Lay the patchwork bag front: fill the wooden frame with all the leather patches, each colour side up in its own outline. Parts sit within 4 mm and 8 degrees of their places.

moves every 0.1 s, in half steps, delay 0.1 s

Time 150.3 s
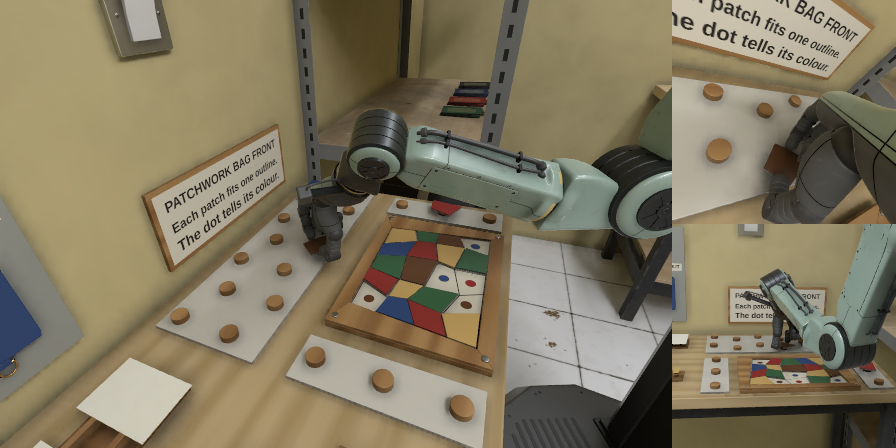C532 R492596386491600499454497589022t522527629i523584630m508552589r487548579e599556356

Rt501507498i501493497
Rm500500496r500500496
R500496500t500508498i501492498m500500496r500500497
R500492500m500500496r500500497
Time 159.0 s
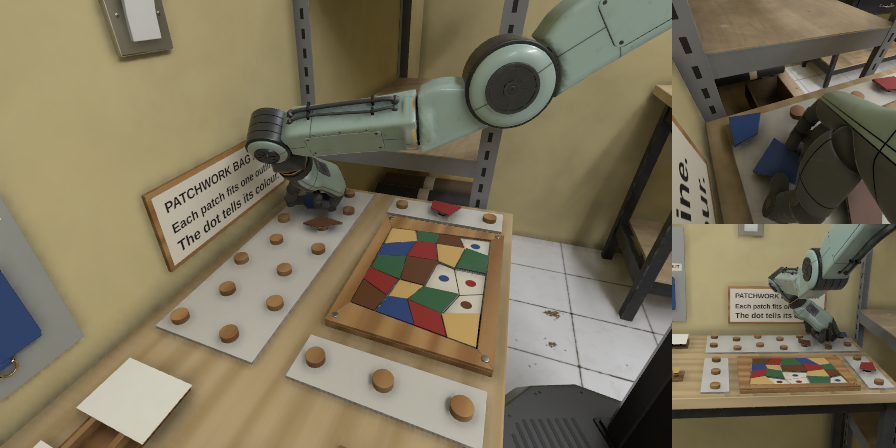C532 R486596430471587540591512539019t522528629i523582630m508552583r487548574e557524373

R500476500m500500497r500501497
R505478496500492500500m500501497
R513486490500484500500i500496499r500501498
R522494481500478500500t500504499
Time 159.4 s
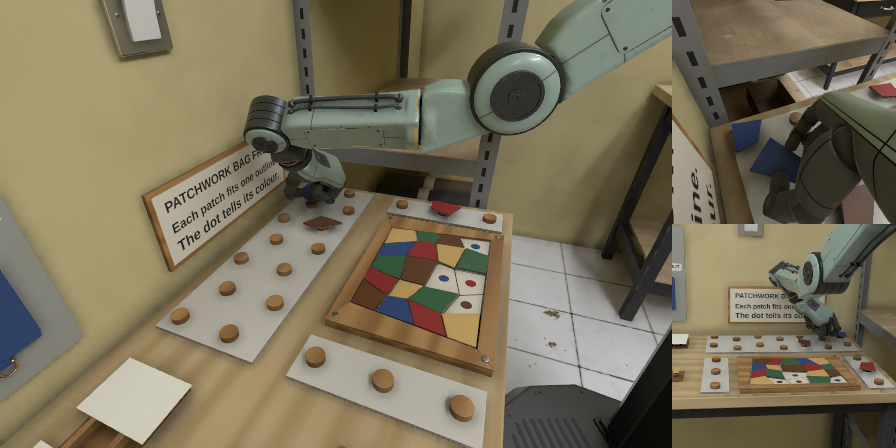C532 R486591430470587538590512542019t522530629i523582630m508553579r487550570e562531371

R524496475502474501500i501495499m500501499r500501499
R525496474503472500500t501506498i501495498r500501499
R525496474501470498500t501507497i501494498m500501498
R528498471500464500500t501508497i501493498r500501499
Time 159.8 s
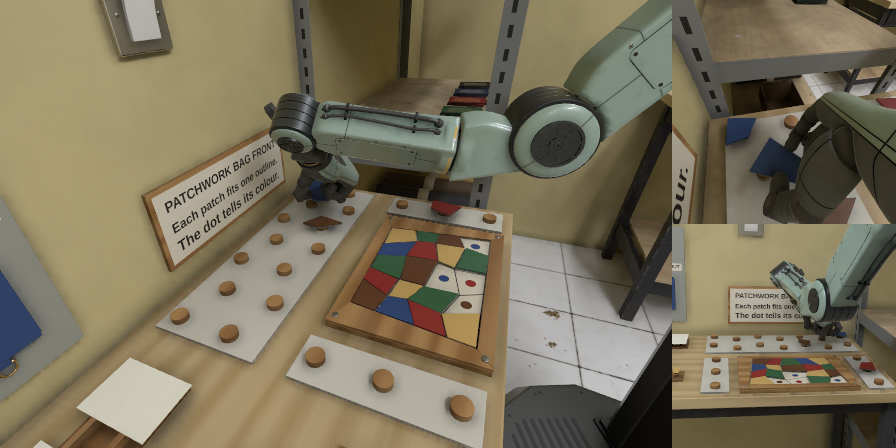C532 R492590424462587530578512562019t522530629i523581630m508554577r487551569e576544366

R531500466500460500500r500501499
R534498463502456501500
R539498459502452501500
R544498453500446500500
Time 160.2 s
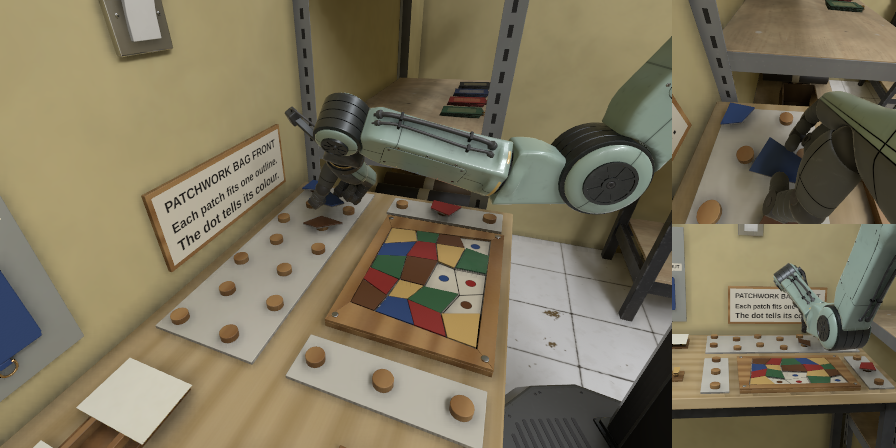C532 R499589415454587516553512584019t523530629i523581630m508554576r487552568e595555362

R547498448500440500500
R551500443500434500500
R554502440499428502500
R554502440499428502500
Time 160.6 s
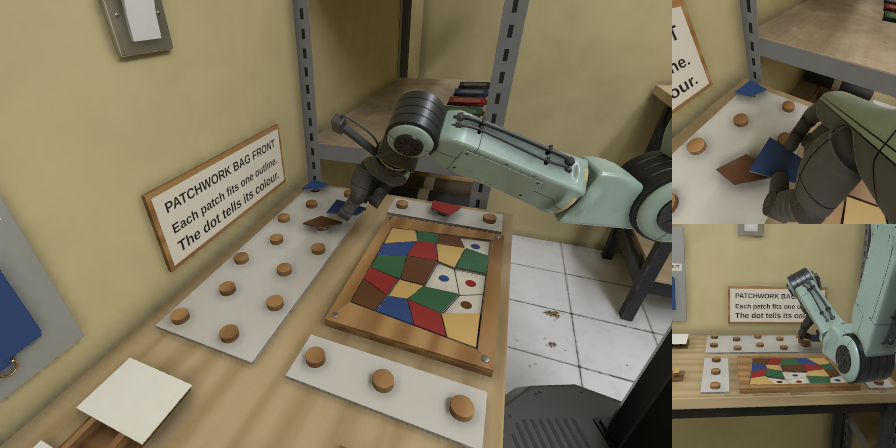C532 R510589401452587492506512599019t523530629i523581630m508554576r487552568e620562357

R552502442499430502500
R548502444500432500500
R547504445500436500500
R544506446499436502500
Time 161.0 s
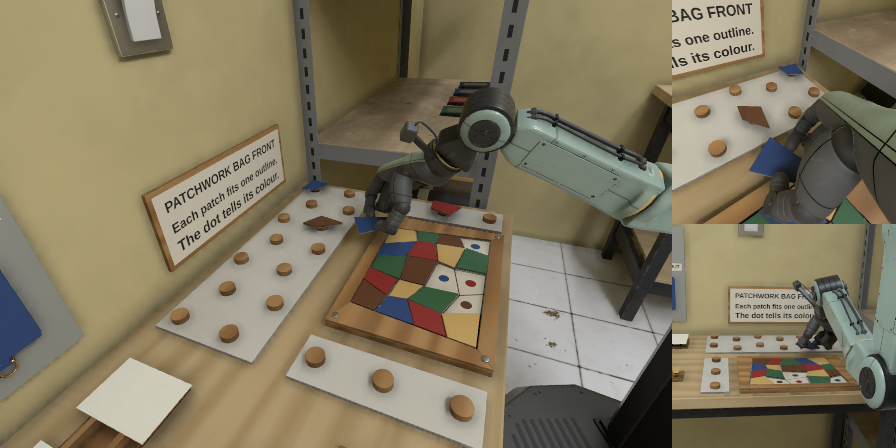C532 R520589389460588472462512592019t523530629i523581630m508554576r487552568e638563353

R544508446497436500500
R544508446498436499500
R545508444498434499500
R547512443498434499500
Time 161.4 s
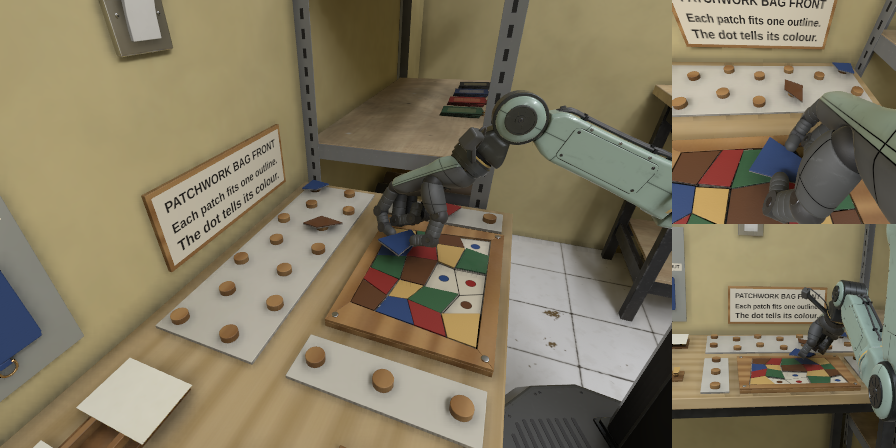C532 R531591377478588457424512563019t523530629i523581630m508554576r487552568e644562349

R544512443497436500500
R539514449498442499500
R527516465498458499500
R515514481497476498500
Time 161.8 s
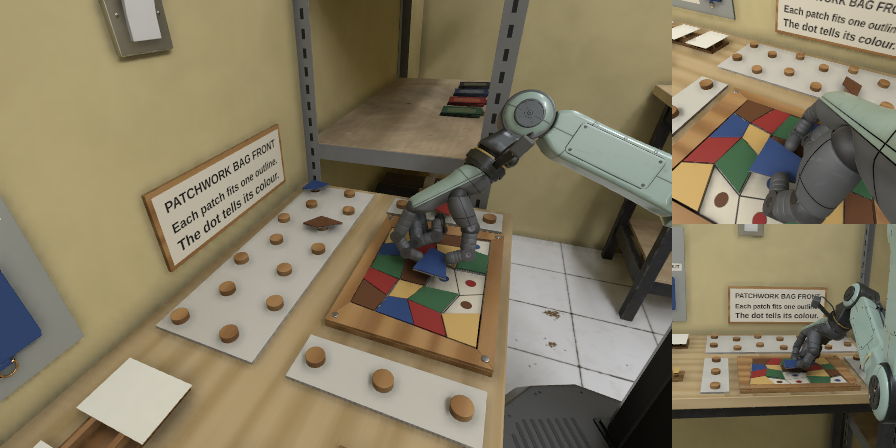C532 R541593365498588452404511524019t523530629i523581630m508554576r487552568e645562348

R506508492497490498500i501494498
Rt500505498i501496499m500500499r500500499
Rt500504498i501498499m500499500r500499500
Ri500498499m500499501r500499501
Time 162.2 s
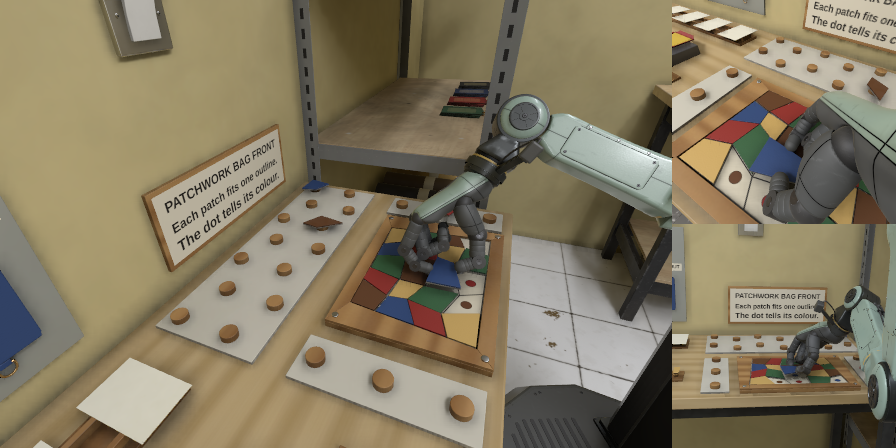C532 R542594363502587451402512517019t522530629i523581630m508554576r487552567e644562348

Ri500497499m500499502r500499502
R500502503503504502500t500503498m500500502
R502502504504506505500
R504500505504508505500
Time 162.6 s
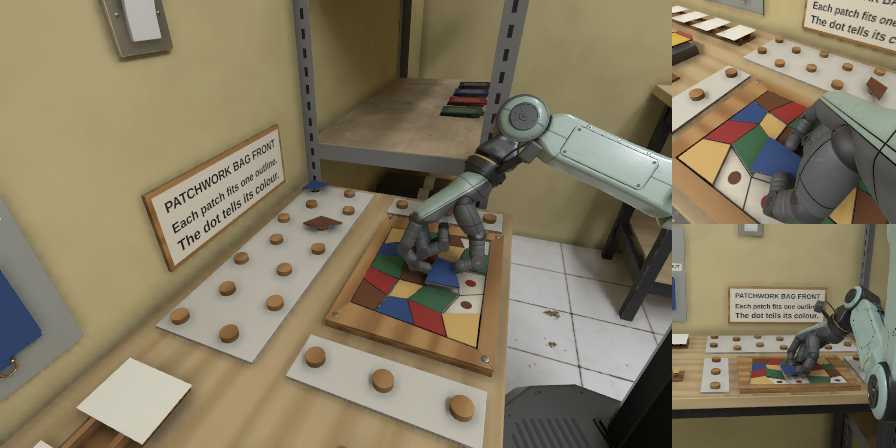C532 R542595363500588452402510519018t523530629i523582630m508553578r487551569e646562347

R504502505502508504500
hold
hold
hold
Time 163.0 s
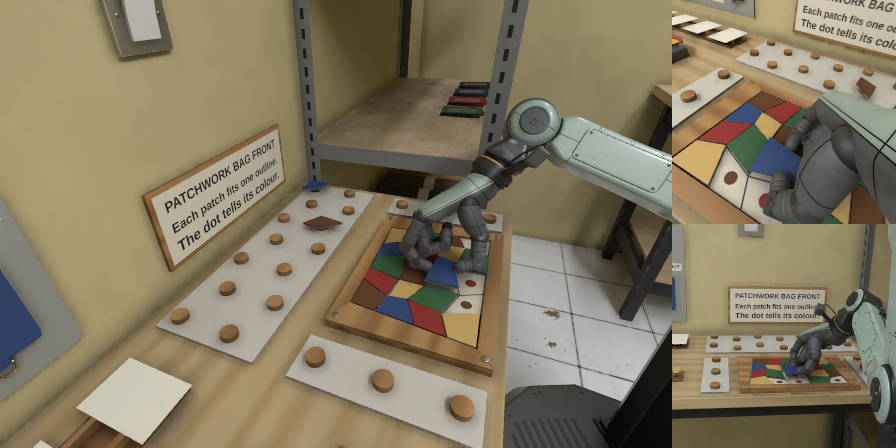C532 R542595364496588453403508523018t523530629i523582630m508553578r487551569e648562346

hold
R501500498
hold
hold
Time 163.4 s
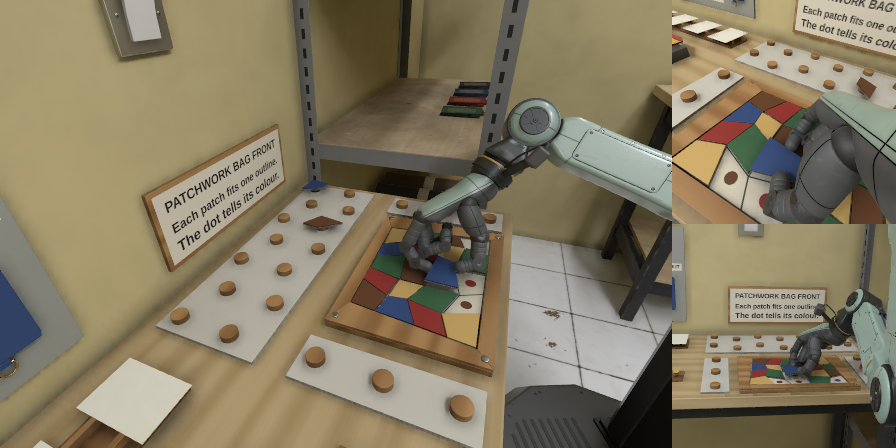C532 R543595364496588453403508523018t523530629i523582630m508553578r487551569e648562346

hold
Rt500501499i500498499
Rt501500500i500499500
Rt500499500i500501500
hold
Rt500499500i500501500
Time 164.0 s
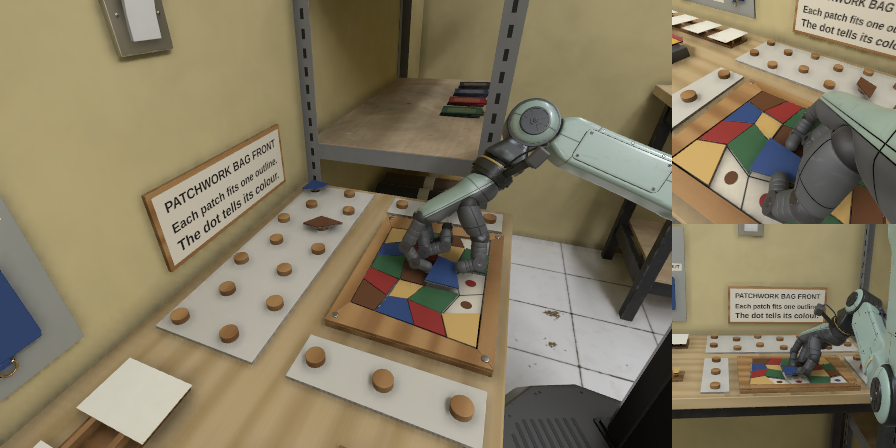C532 R543595364496588453403508523020t523529629i523583631m508553578r487551569e648562346

Rt500498500i500502500
Rt499495500i499505500m500499504r500499503
Rt499495500i499505500m500500507r500499506
Rm500499508r500498508
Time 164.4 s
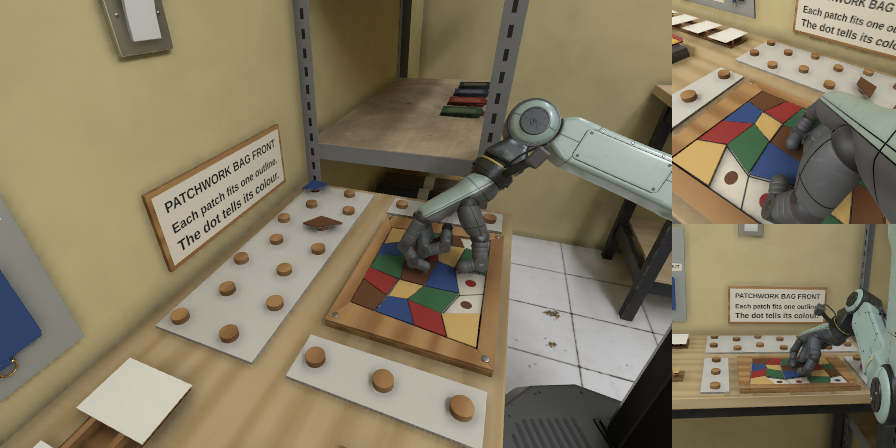C532 R543595364496588453403508523026t522525629i522587631m508553582r487550572e648562346

Rm500500506r500499506
R500498500m500500504r500499504
R500494500
R500488500m500500502
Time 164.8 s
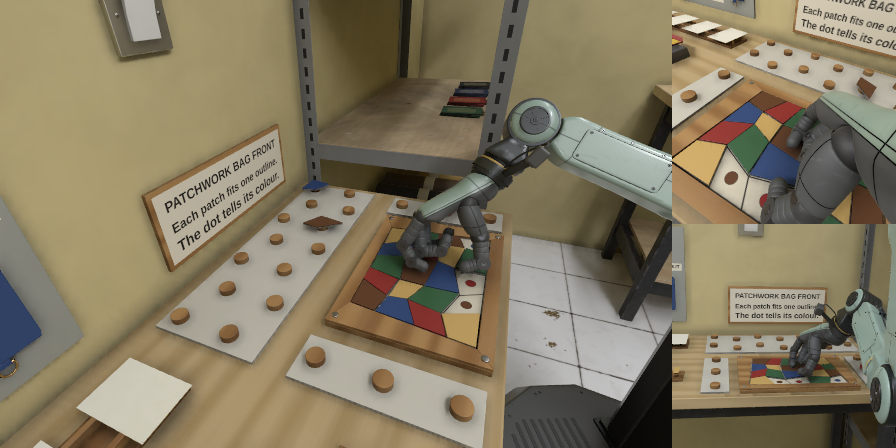C532 R543594364496588453403508523028t522524629i522589631m508553588r487548579e648562346

R500484500r500500501
R496482502502496501500t500502499i500499499
R487484510504490501500t500504499i500496499m500500498r500500499
R470486522507480500500t500501500i500499500m499500500r499500500
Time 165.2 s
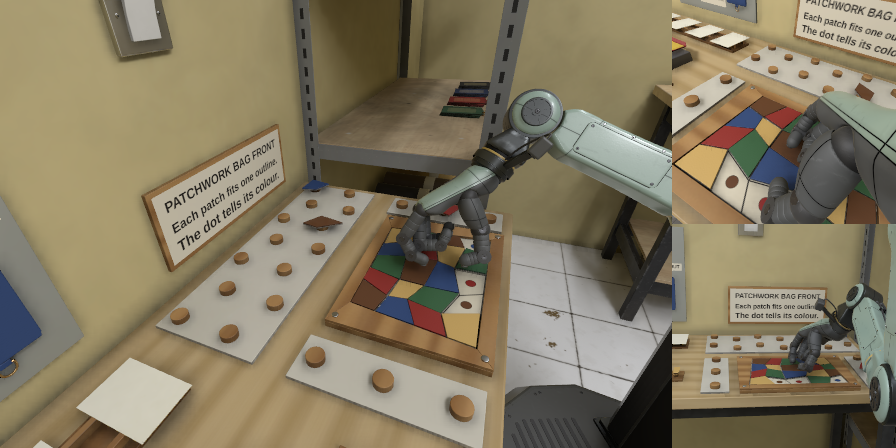C532 R541591365497589454402507520025t522525628i522587630m508552589r487548579e645562348

R450490539510466500500m500500501r500500501
R435490551513456503500m500500501r500500501
R430492555515452504500
R429494556515452507500
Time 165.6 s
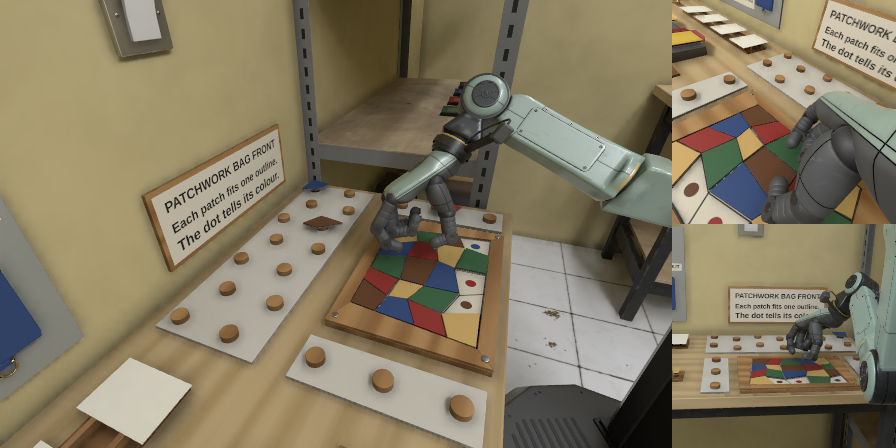C532 R529589375509593464401505490025t522525629i522587630m508552590r486548580e624562361

R428494558515450507500
R426496560515448509500
R424498560514448511500
R426500560513450513500
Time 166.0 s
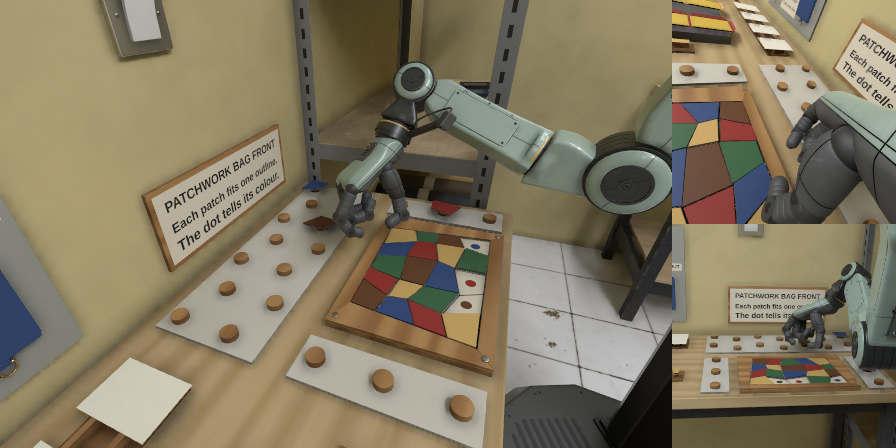C532 R513589389514597479412502452025t522525629i522587630m508552590r486548580e600554376

R433502554512452514500
R439504549510456513500
R445506546507460513500
R450506542506466512500
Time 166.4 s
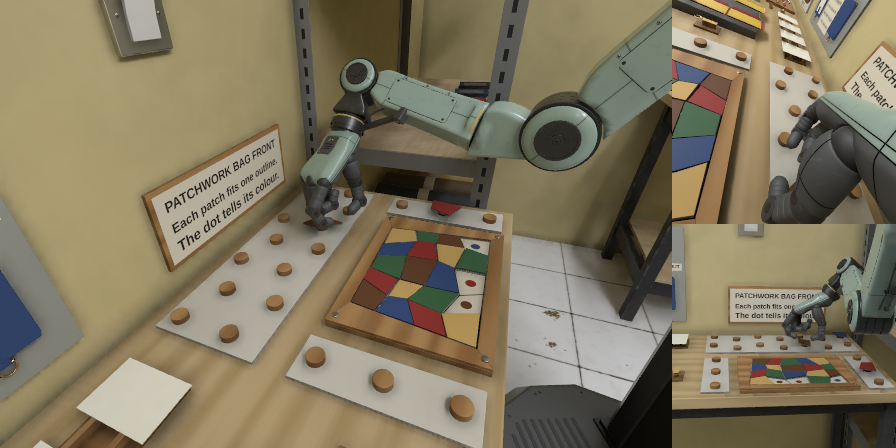C532 R499590401510599489433499425025t522525629i522587630m508552590r486548580e582542387

R458508535505470509500
R469510527504478508500
R481510515502486507500
R492506507
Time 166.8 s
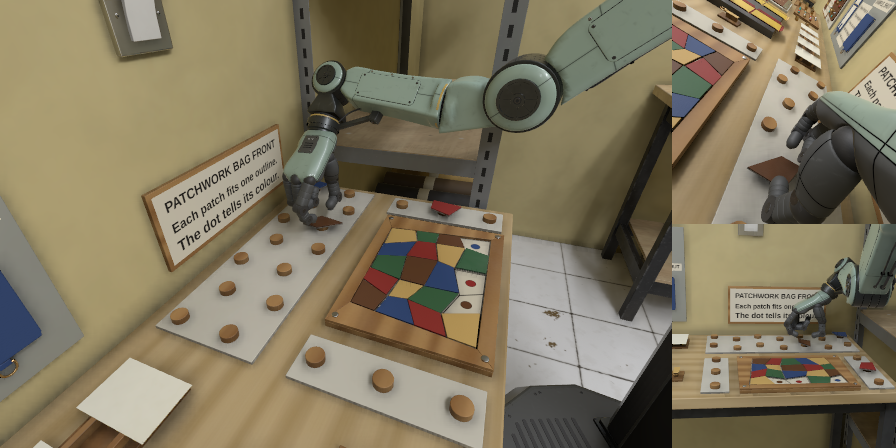C532 R492592407506600493448497415025t522525629i522587630m508552590r486548580e572531394

hold
hold
hold
R501508498
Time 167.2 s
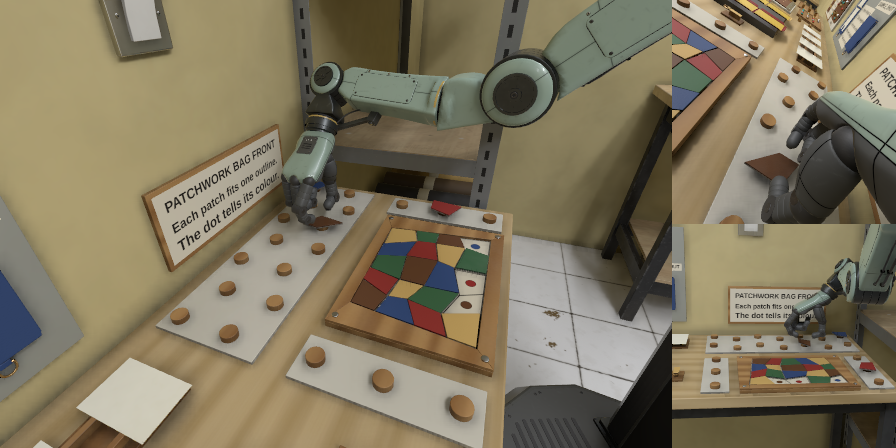C532 R491592407506600493448497415025t522525629i522587630m508552590r486548580e572531394

R504514498502500501500
R504514498
R500510500
R498508499
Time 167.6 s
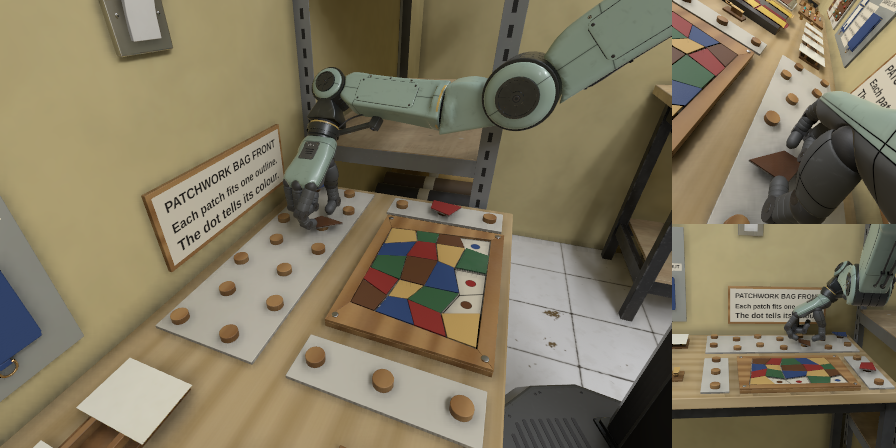C532 R492595407505600494448498414025t522525629i522587630m508552590r486548580e572532394

R500506500
hold
hold
Rt500502500i500498500
Rt500505500i500495500
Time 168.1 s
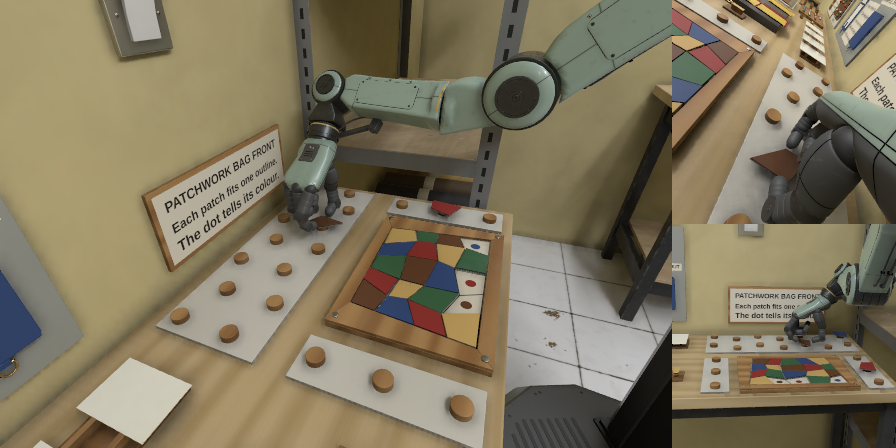C532 R492596407505600494448498415024t522526629i522586630m508552590r486548580e572532394

hold
Rt500504500i500495500
Rt500499500i500499500
Rt501500499i501497499m500500499r500500499
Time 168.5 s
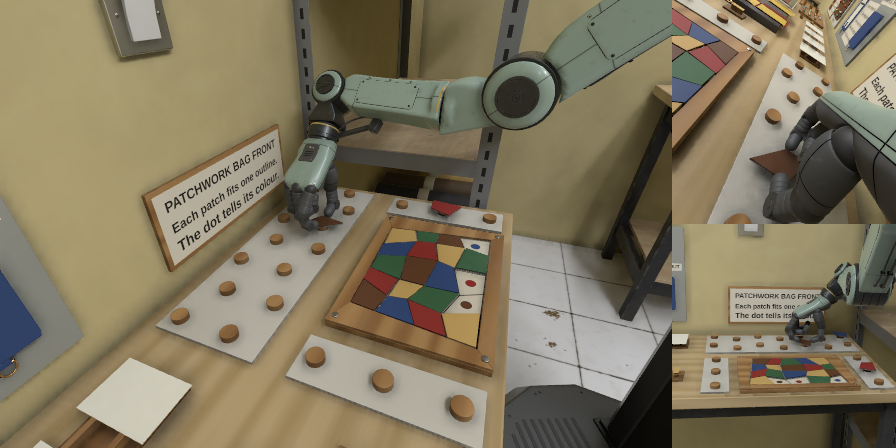C532 R492596407505600494448498415020t522529629i523583631m508552590r486548580e572532394

Rt501503498i501495498m500500496r500500496
Rt501506498i501493497
Rt500506498m500500496r500500496
R500496500t500508498i501492498m500500496r500500497
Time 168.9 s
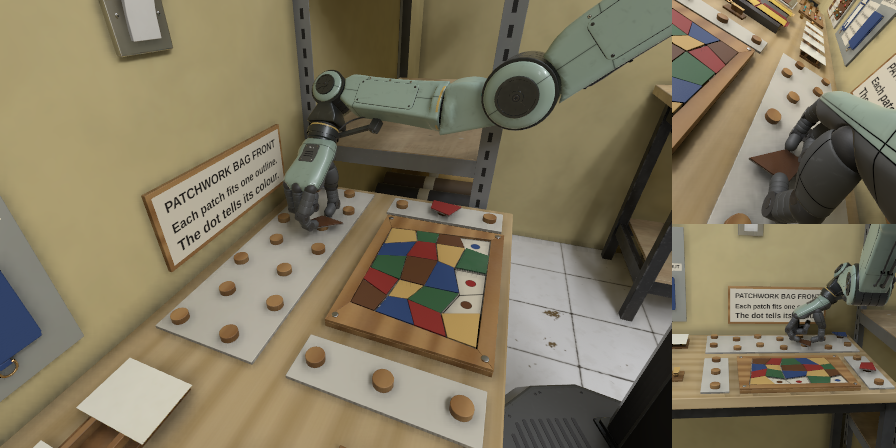C532 R492596407505600494448498415020t523529629i523582630m508553585r486548575e572532394

R500492500m500500496r500500497
R500486500m500500496r500501497
R500482500m500500496r500501497
hold
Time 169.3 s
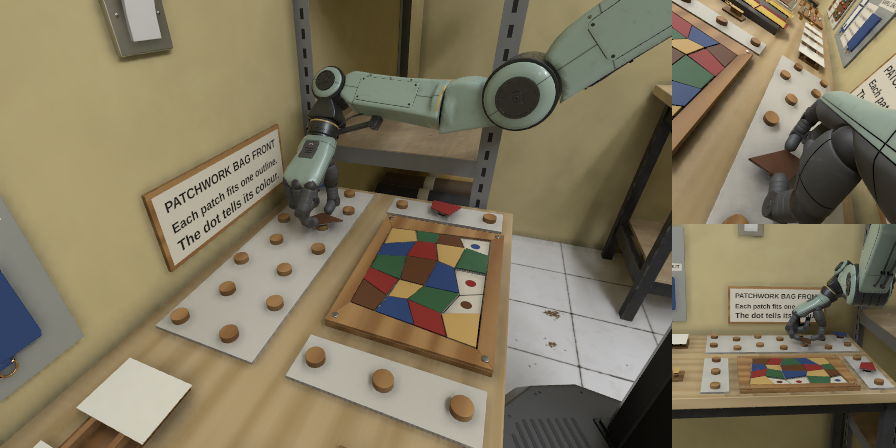C532 R492593407505600494448498415020t523529629i523582631m508553580r486549572e573532393

Ri502492497m500500497r500501497
hold
Rm500501498r500501497
R500498500
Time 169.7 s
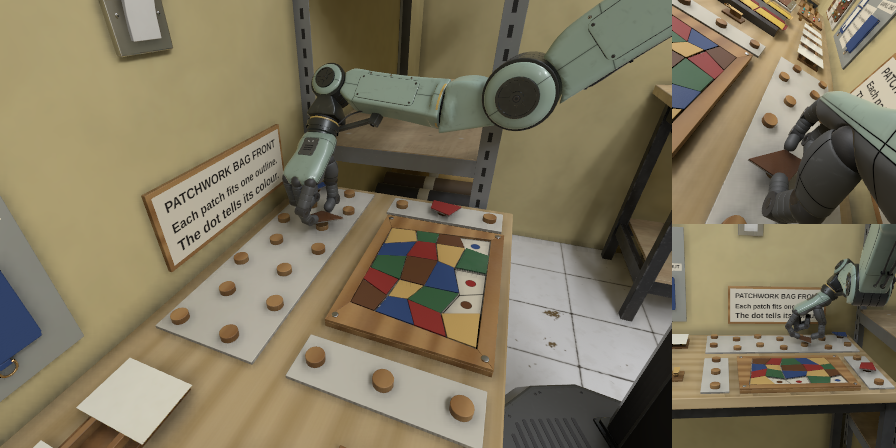C532 R492593407505600494448498415020t523529629i524582631m508553577r486550568e573532393

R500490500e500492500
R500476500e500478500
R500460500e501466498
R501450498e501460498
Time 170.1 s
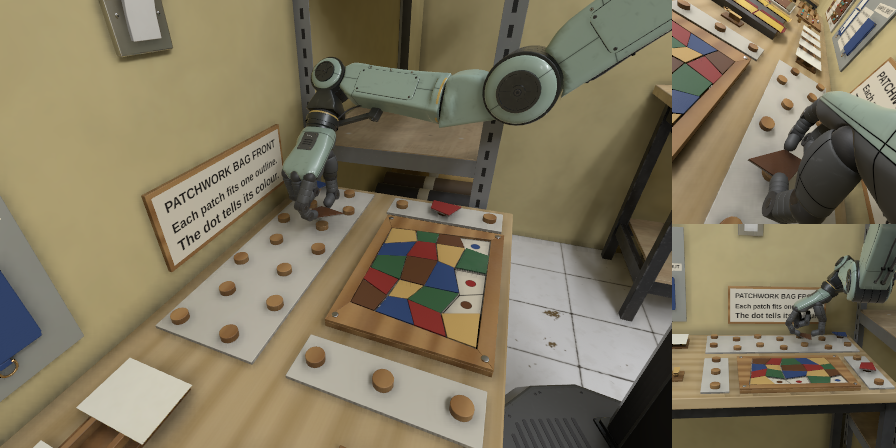C532 R492587407505600494448498415020t523529629i524582631m508554576r486551567e573528393

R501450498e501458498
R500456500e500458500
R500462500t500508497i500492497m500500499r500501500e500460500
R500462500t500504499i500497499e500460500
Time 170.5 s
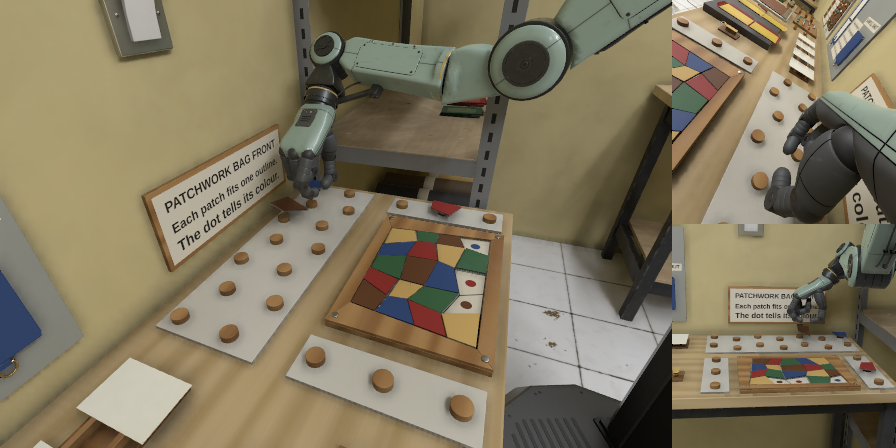C532 R492577407505600494448498415008t523536627i524574628m508554576r486551567e573519393

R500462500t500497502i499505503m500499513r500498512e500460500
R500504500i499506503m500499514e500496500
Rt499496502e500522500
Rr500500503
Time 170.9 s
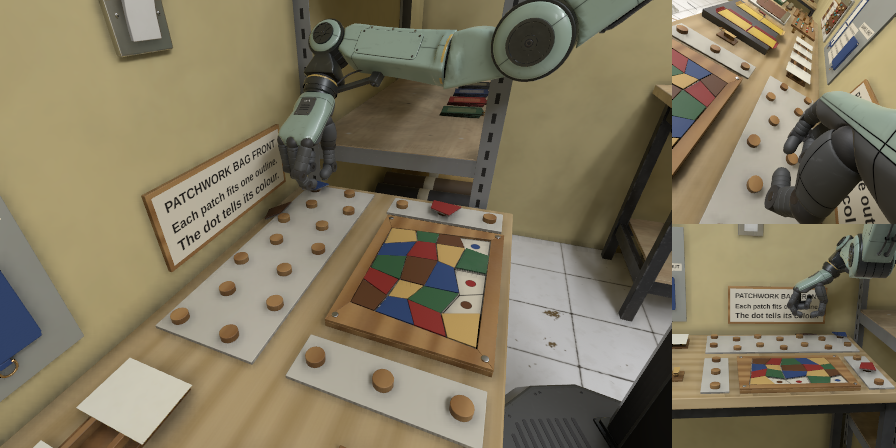C532 R492576407506600494448498415012t523534629i523578631m508552589r486549579e573517393

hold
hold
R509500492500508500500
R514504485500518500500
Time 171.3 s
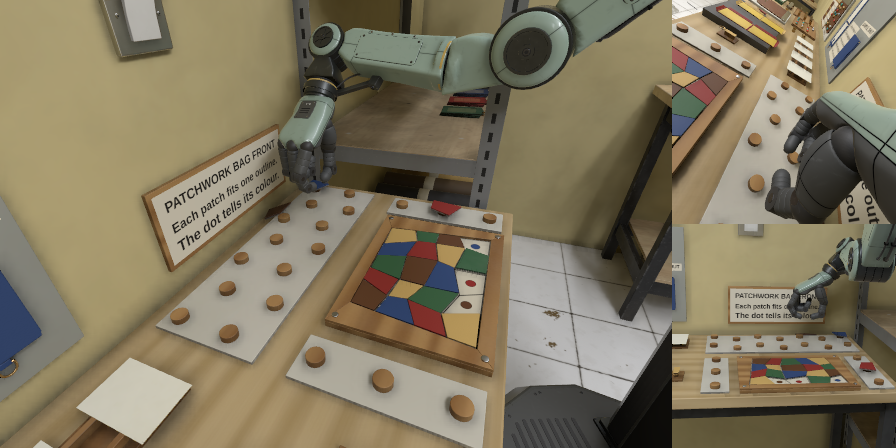C532 R493576406505600494444498417013t522534629i523579631m508553590r487549580e574519393

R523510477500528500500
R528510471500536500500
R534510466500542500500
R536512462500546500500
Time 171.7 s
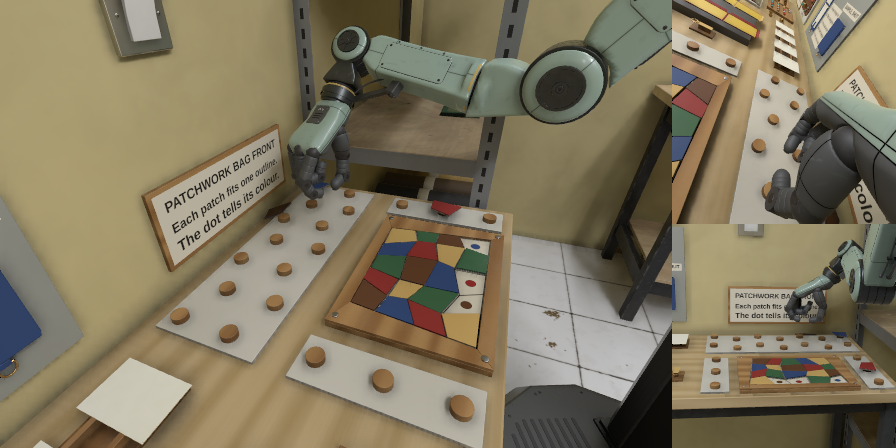C532 R499578400503600493423498436013t522534629i523579631m508553590r487549580e587531384

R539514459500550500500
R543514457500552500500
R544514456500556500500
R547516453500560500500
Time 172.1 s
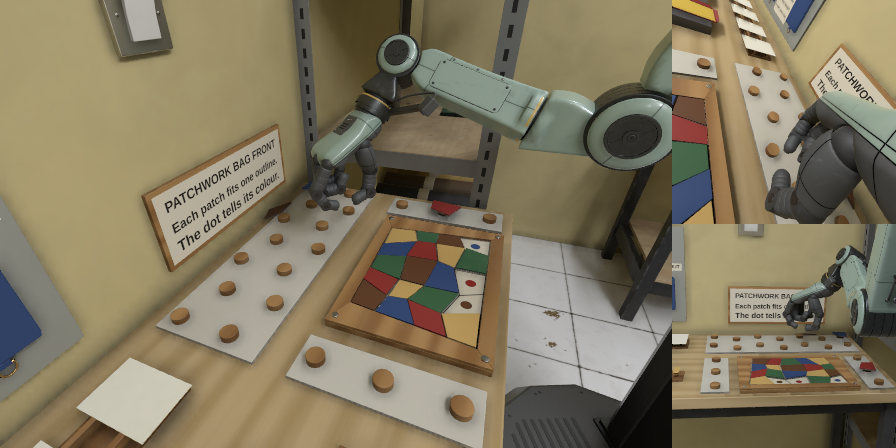C532 R507580392500600492406498467013t522534629i523579631m508553590r487549580e607543370

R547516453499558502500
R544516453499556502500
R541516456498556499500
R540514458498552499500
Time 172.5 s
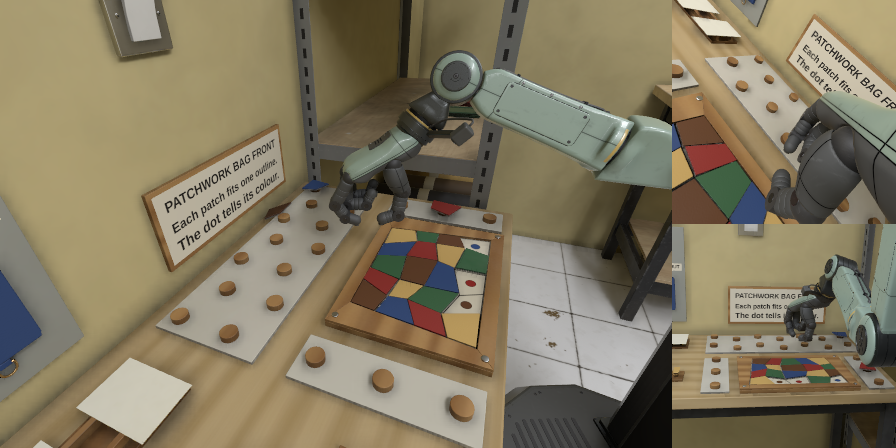C532 R517584381497600492401498511013t522534629i523579631m508553590r487549580e627548357

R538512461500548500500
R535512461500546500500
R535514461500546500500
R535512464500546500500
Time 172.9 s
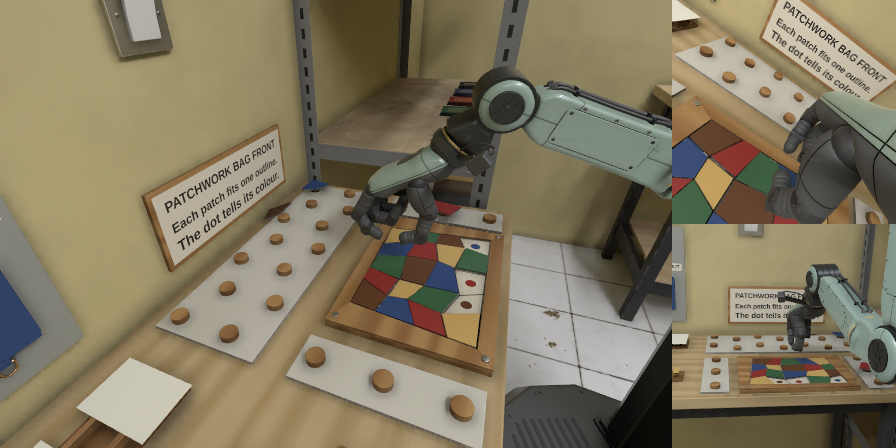C532 R525586373494600494411497545013t522534629i523579631m508553590r487549580e640548353

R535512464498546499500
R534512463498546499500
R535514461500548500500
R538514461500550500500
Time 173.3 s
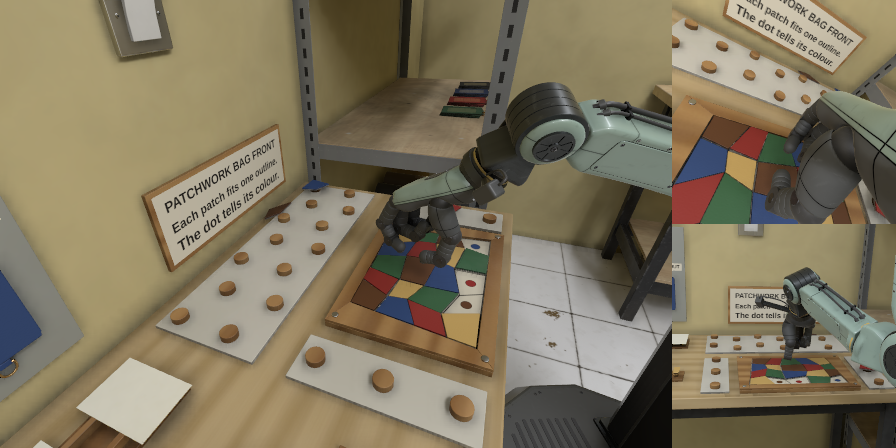C532 R532589365492600497433497574013t522534629i523579631m508553590r487549580e645547355

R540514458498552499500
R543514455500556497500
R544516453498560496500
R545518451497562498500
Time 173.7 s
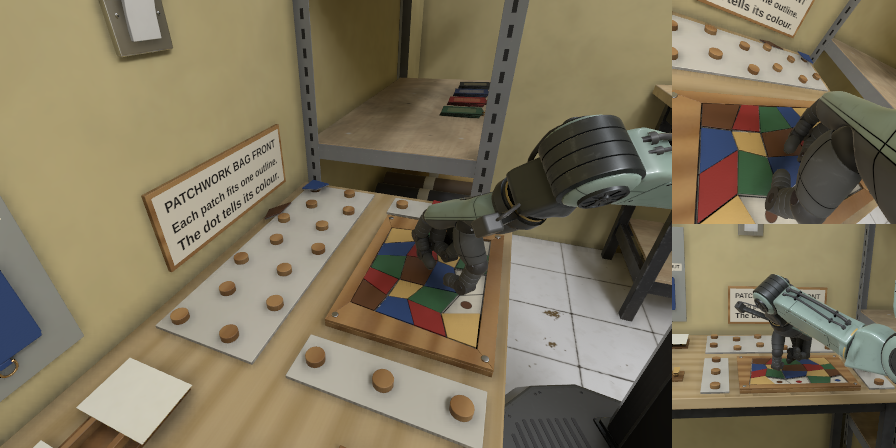C532 R542592356491600500469497595013t522534629i523579631m508553590r487549580e641548356

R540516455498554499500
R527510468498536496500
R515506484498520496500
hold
